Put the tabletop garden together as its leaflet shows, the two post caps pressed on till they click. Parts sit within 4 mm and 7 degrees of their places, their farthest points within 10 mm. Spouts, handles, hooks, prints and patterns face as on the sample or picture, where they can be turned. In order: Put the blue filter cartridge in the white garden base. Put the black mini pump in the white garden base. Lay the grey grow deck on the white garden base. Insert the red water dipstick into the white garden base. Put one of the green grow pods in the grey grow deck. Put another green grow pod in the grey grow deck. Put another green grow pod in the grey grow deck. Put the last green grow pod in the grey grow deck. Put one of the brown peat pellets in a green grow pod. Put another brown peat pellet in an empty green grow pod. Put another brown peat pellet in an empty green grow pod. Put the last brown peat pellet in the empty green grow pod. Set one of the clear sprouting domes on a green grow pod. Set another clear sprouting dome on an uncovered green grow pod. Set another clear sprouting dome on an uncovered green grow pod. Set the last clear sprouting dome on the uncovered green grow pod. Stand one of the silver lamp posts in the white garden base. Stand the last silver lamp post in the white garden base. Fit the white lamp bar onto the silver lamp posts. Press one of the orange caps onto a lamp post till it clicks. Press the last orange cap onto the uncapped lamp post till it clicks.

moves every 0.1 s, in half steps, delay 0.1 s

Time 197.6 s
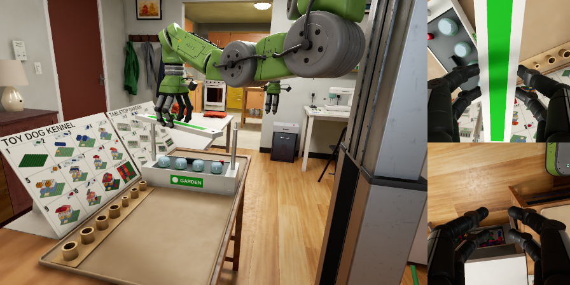C517 R582556584500600500462500408026t518479646i518521646m482521647r482479646e575496506 L471544453500600499443499418044t518529646i518469646m482469646r482530646e518498394

L541462586503464499500
L540468588502462501500
L536482579502466501500
L531504564503470499500
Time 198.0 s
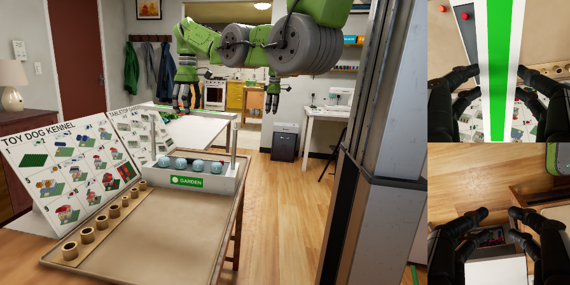C517 R582556584500600500462500408026t518479646i518521646m482521647r482479646e575496506 L479538473499600499467499406044t518529646i518469646m482469646r482530646e518488407

L520520540503478499500
L508522517502486501500
L503516499502492501500
L500506496
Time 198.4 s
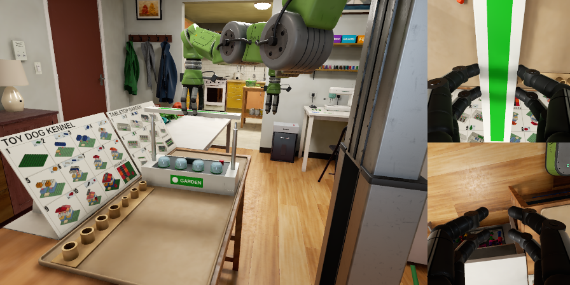C517 R582556584500600500462500408026t518479646i518521646m482521647r482479646e575496506 L482543479500600500480500402044t518529646i518469646m482469646r482530646e518488411

L500500496
hold
hold
L502500497
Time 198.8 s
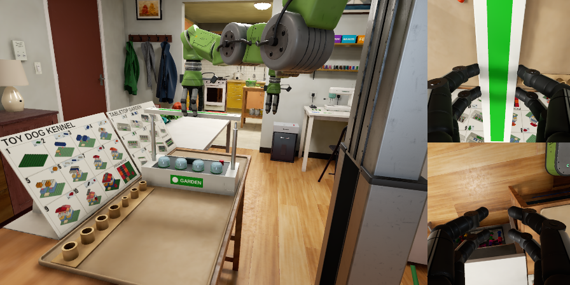C517 R582556584500600500462500408026t518479646i518521646m482521647r482479646e575496506 L482543479500600500479500402044t518529646i518469646m482469646r482530646e518489410

L502506497501502498500
L503508495
L503508495
L502510497503500499500
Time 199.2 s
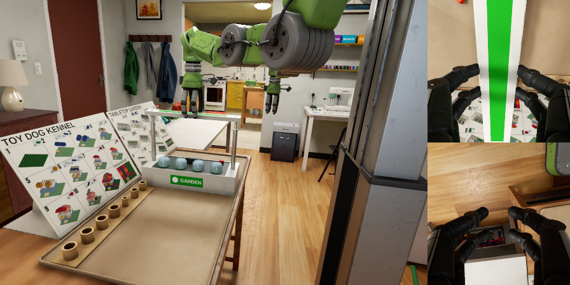C517 R582556584500600500462500408026t518479646i518521646m482521647r482479646e575496506 L482545479500600501479501402044t518529646i518469646m482469646r482530646e518490410

L502510497
L502508497500500500500
L502508497
L501510498
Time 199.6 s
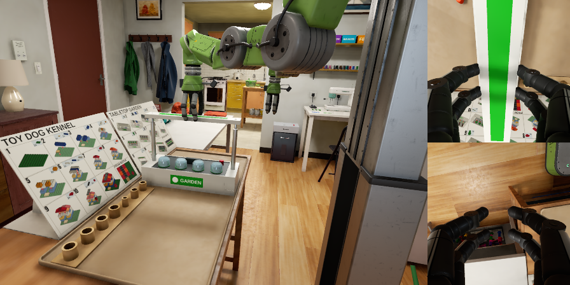C517 R582556584500600500462500408026t518479646i518521646m482521647r482479646e575496506 L482548479501600501479501402044t518529646i518469646m482469646r482530646e518491410

L501510498
L500508496
L500508496
L502510497
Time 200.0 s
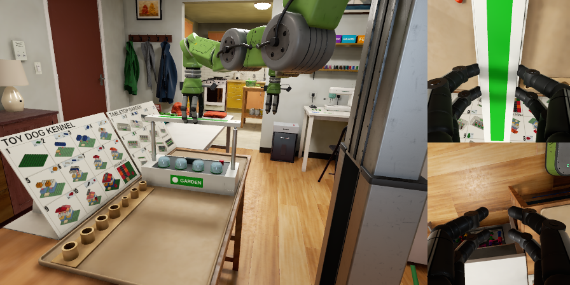C517 R582556584500600500462500408026t518479646i518521646m482521647r482479646e575496506 L482550479501600501479501402044t518529646i518469646m482469646r482530646e518492409

L501510498
L501508498
L502508497
L502508497
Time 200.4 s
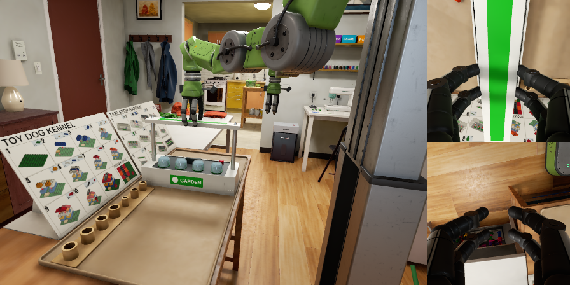C517 R582556584500600500462500408026t518479646i518521646m482521647r482479646e575496506 L482552479501600501479501402044t518529646i518469646m482469646r482530646e518493409

hold
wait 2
L502500497t500479493i500532488m500532489r499469489
L502498497t500495499i500508499m500508499r500492499e502504501
Lt500501500i500499500m500499500r500501500e501504503
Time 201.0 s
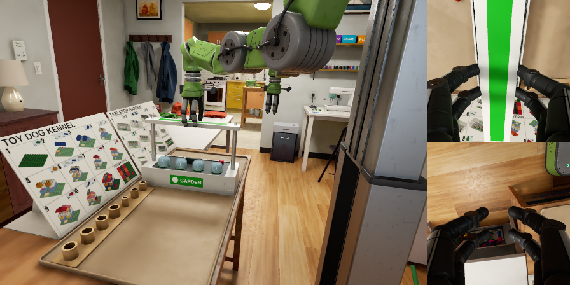C517 R582556584500600500462500408026t518479646i518521646m482521647r482479646e575497506 L482552479501600501479501402045t518529646i518469646m482469646r482530646e518494409

L504498498t500501500i500499500m500499500r500501500
Lt500501500i500499500m500499500r500501500
Lt500502500i500498500m500498500r500501500
Lt500506500i500495500m500495500r500506500
Lt500506500i500494500m500494500r500507500
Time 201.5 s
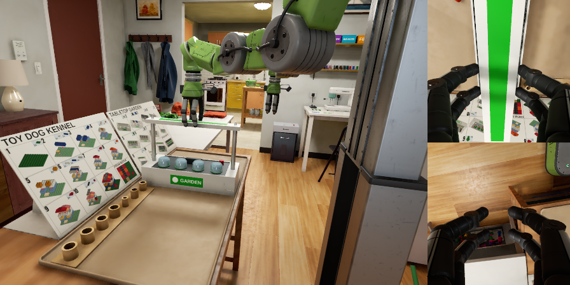C517 R582556584500600500462500408026t518479646i518521646m482521647r482479646e575497506 L482552479501600501479501402053t518534646i518465646m482465646r482533646e518494409

R502490497t500497500i500504500m500503500r500496500 L499492497i500497500m500496500r500505500
R502478497 L498482496
R502470497i500503500m500503500r500497500 L496464488
R501470498 L492446479
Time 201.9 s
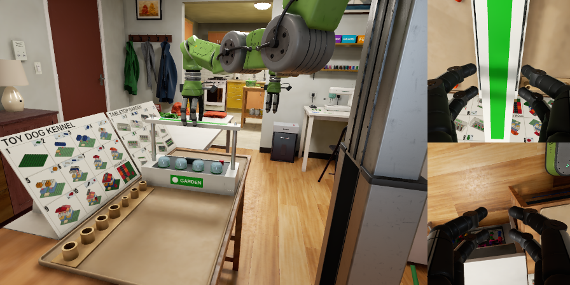C517 R582553584500600501462500408031t518476646i518524646m482523647r482476647e575495506 L482550478501600501479501402060t518538646i518462646m482462646r482538646e518492409

R500478496 L485444460
R500488496 L476460436
L467480416
L460496405
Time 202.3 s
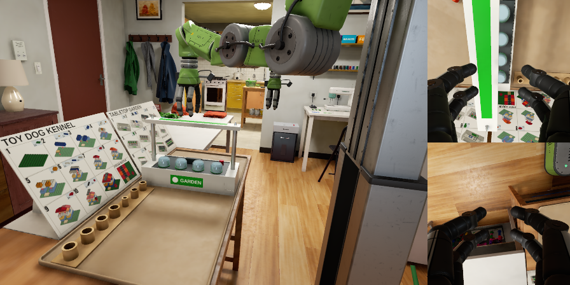C517 R582550584500600500462500408032t518476646i518524646m482524647r482476647e575494507 L476539466500600502479502402060t518538646i518462646m482462646r482538646e518491401

Re501498503 L454506399e497526444
L454512399
L457516398
L457516398
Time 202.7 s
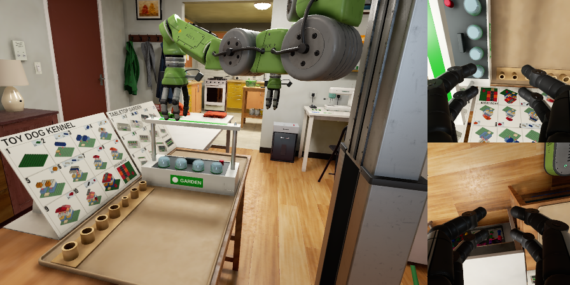C517 R582550584500600500462500408032t518476646i518524646m482524647r482476647e575494507 L467541447501600502479502402060t518538646i518462646m482462646r482538646e518496388

L457514398
L457514398
L457514398
L456516400
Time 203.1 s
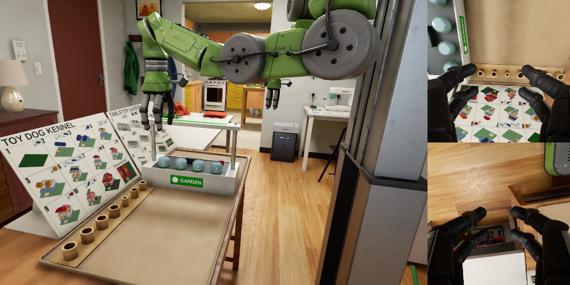C517 R582550584500600500462500408032t518476646i518524646m482524647r482476647e575494507 L458544425501600502479502402060t518538646i518462646m482462646r482538646e518500378

L456514400
L459514399
L462514397
L468514396
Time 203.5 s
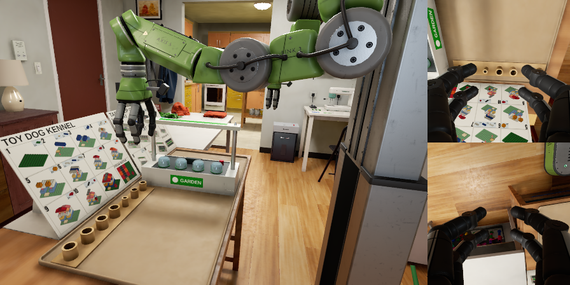C517 R582550584500600500462500408032t518476646i518524646m482524647r482476647e575494507 L448548403501600502479502402060t518538646i518462646m482462646r482538646e517502371

L477516392
L487516391
L501516392
L512516392
